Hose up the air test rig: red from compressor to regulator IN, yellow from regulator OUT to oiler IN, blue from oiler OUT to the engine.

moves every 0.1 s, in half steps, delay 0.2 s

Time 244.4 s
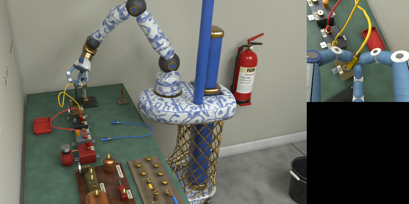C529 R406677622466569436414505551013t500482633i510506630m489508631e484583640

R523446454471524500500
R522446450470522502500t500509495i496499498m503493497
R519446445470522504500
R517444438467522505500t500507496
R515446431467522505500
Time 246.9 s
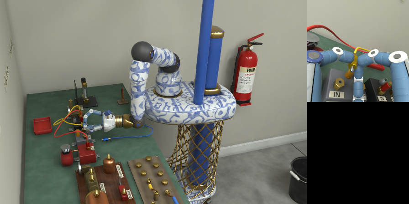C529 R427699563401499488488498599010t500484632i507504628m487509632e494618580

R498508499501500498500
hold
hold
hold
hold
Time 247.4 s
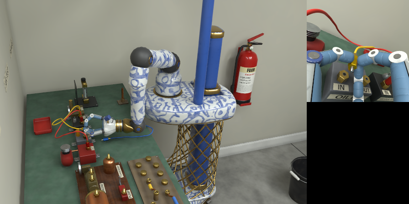C529 R427703564401499489489496599010t500484632i507504628m488509632e493623578

R510496509503500497500
R520492518507502491500
R536486529510504486500
R548482538514506481500
R555488548517506478500
R554498552518508474500
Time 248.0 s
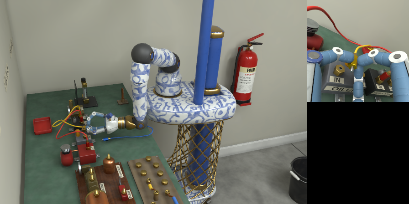C529 R430702567401505490490493599010t500484632i507504628m488509632e494618579

R547514555520508474500
R543526555520508474500
R539536554520508472500m506492494
R535538553518510474500
R531542552518508474500
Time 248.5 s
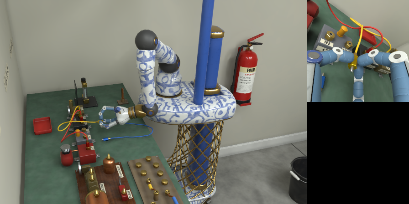C529 R442703579403525497492480598010t500484632i507504628m488509632e497606586

R526544547518508474500
R517546538518508474500
R503544526517508476500
R495540517514506481500m502496499
R493536510510504486500
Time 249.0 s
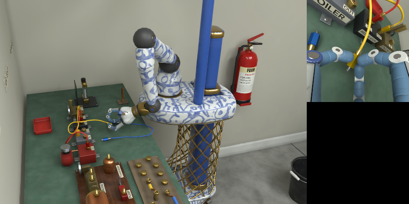C529 R451715592412546509493466594009t500483633i507504628m491508630e495606588

R496526505507502491500
R499518504
R499510502t500508496i498499500m502495499
hold
hold
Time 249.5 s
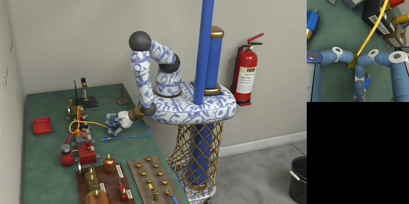C529 R450724596419556518491458590008t500484633i507504628m493508629e491609587

hold
Rm502496498
Rt500502497i504502502m498498500
Rt500494498i511507503m490503502
Rt500489499i516510504m484504503
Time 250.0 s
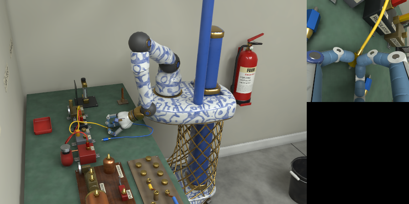C529 R450725596419556518491458590006t500485634i506503628m493509630e490610587

Rt500489500i514509503m485504503
hold
Rm496501500
Rt500498501
hold
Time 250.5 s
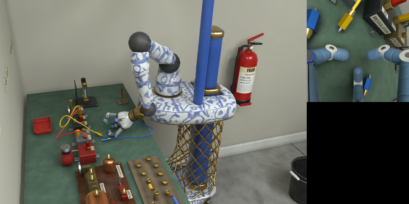C529 R450725596419556518491458590034t500475632i521512632m479513633e490610587

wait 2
Rt500498501
hold
Rt500497501
R500500500
R500498500
hold
R498498499
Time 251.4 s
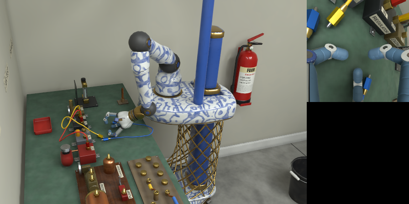C529 R450725596419556517491459591038t500473633i523514633m477513632e490609587

R498498499
R500498500
Rt500501499
Rt500502499
hold
R500498500t500501500
R499492496497502495500
R496484491494504490500
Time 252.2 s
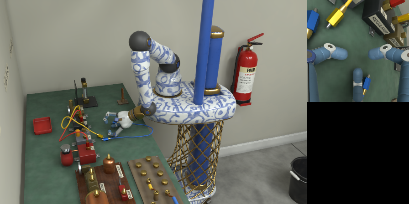C529 R450724596419556518491458590038t500473632i523514633m477513632e491609587

R494474486492510485500
R491466481489514480500
R489468474486514475500
R486476467483514472500
R485486463483516472500
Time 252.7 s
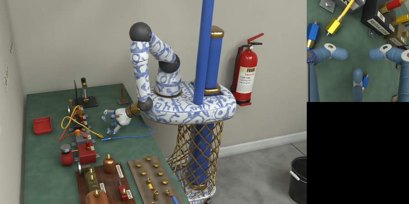C529 R449720593426564519493464593038t500473633i523514633m477514632e491599596

R485492458483516472500
R484496460485514473500
R485498465486512475500
R489498472488510482500
R493498481491506487500
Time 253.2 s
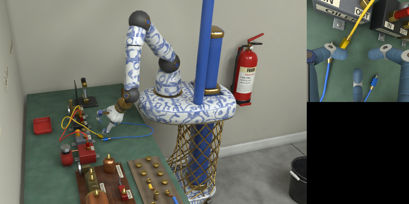C529 R446716584446583517499479598038t500473633i523514633m477514632e489592607

hold
R499500498499502498500
hold
R500500500
R499500502i499499500
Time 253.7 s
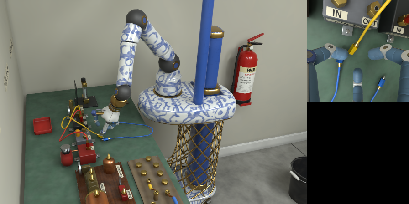C529 R445716579456589514502485599038t500473633i523514633m477514632e486592611

R498508501501500502500t500501500
R493520502504500507500t500500499
R489532503506502510500t500502499i497498498m503498499
R484538504506502510500t500501500i499500500m501499500
R484534504t500502500i497498499m502499499
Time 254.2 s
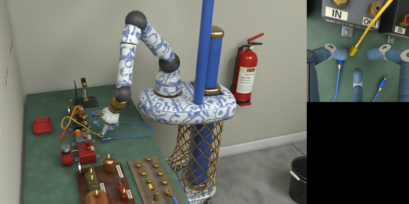C529 R444718579454587516503484599037t500473632i523513633m477514632e485593608

R486526505t500500501i501500501m500500501
R490518506
R493512504
Ri501501500
hold
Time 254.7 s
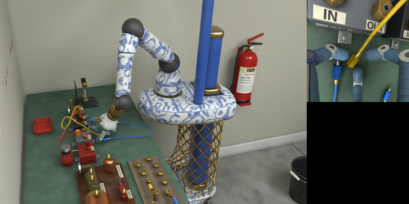C529 R441726580451585518505482598034t500475633i521512633m478513633e482600603

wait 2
R500502500t500503500i498499500m503499500
Rt500502499i498499499m503499499
Rt500504498i495497497m505497497
Rt500504500i496498500m504498500
Ri497498501m503498501
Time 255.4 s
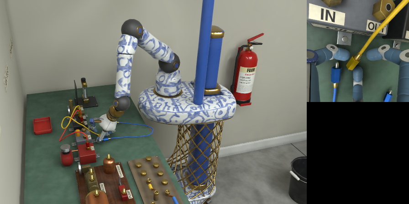C529 R440727581451585518504482598032t500476633i521512632m480512633e481600602

Rt500503501i498499502m503498501
Rt500503500i496498500m504497500
Rt500504500i496498500m504497500
Rt500499500i496497500m499500500
Ri496497500m499500500
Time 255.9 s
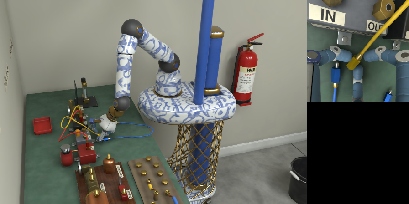C529 R440727581451585518505482598021t500481633i516510633m485509633e481600602

Rt500501499i499499499m503498498
Rt500505498i497498497m506496497
Rt500507497i495497495m509495495
Rm507496496
Rt500506497i495496497m505496497
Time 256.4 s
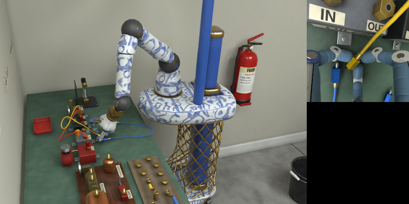C529 R440727581451585518505482598017t500481633i513507632m486508632e481600602

Ri497497499
Rm502495498
hold
hold
R498496499
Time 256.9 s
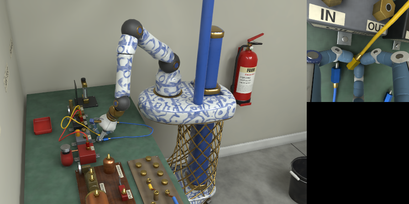C529 R440727581451585518505482598012t500483632i510507631m491508631e481600602

R498492499i498496498
R500486500
R502482501
R500478500
R500480500
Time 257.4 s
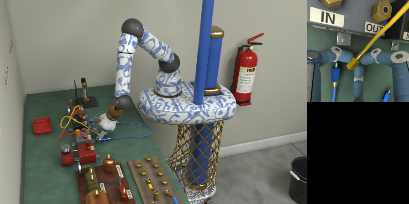C529 R440725580451585518504482598012t500483632i510507631m490507631e482599603

R500482500
R500486500
Rt500507496i499496498m502495498
hold
hold
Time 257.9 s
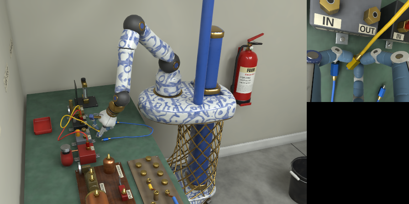C529 R440721580451585518504482598012t500483632i510507631m490507631e483596606

R498488499500500506500
R495478496501498513500
R489468489502496521500
R483466481503494528500
R482468476504494532500m501495498
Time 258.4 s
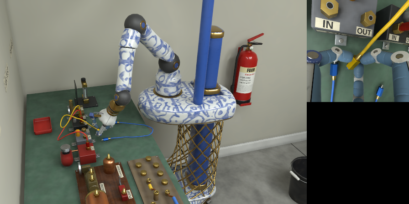C529 R439718580447583518505482598012t500483632i510507631m490507631e485595606

R486472475503494534500
R489478478502496536500
R491482479502494536500
R491484479502492536500
R491484481501492535500t500507495i499495499m500495499
